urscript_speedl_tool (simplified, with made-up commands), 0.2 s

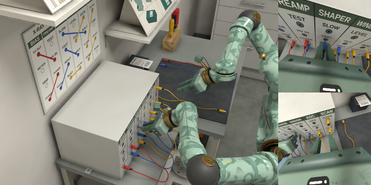R 180 817 997, -71 64 29, 38 0 93, 26. L 25 907 853, -71 64 29, 38 1 92, 12. Base. Camera 1891, 0 65 76, 100 0 0

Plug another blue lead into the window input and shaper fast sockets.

right: speedl(in_tool([0.000, 0.000, 0.000, 0.00, 0.00, 0.00]), a=5)
right: rq_move(195)
left: speedl(in_tool([0.028, -0.003, 0.033, 0.00, 0.00, 0.00]), a=5)
left: rq_move(254)
set_base([0.000, 0.000, 0.00])
